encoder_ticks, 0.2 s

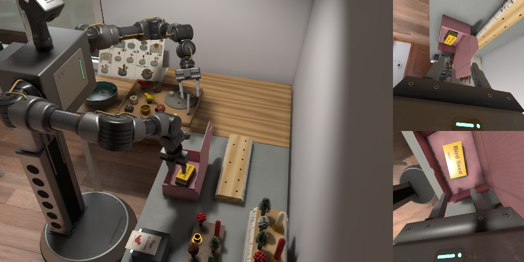R joints 94 11 -117 83 -54 8 -97, 571 -69 143, 4 17 -98, 99 -16 1, 54. L joints 71 56 -59 107 -68 8 59, 550 250 297, 26 -62 -74, 96 21 15, 62. Torso joints 821. Base. Camera 845 -1036 1229, -15 74 -66, 98 22 2
3118,2172,721,2992,1428,2137,948,54,2858,2690,1375,3268,1279,2141,2718,62,821,0,0,2048

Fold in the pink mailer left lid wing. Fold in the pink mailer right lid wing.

3132,2315,726,3081,1474,2142,866,26,2879,2652,1334,3185,1271,2184,2402,29,821,0,0,2048
